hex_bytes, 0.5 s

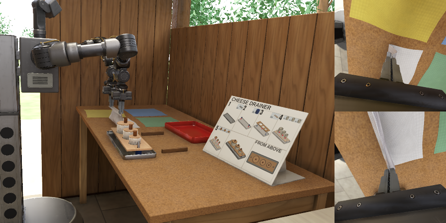R -248 361 1742, 0 100 0, 92 0 39, 2. L -341 360 1943, 0 100 0, 92 0 39, 2. Base. Camera 458, 1 19 98, 100 -6 0

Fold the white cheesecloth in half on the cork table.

8089A28BD800800800FFF8019A48BD800800800FFF800800800
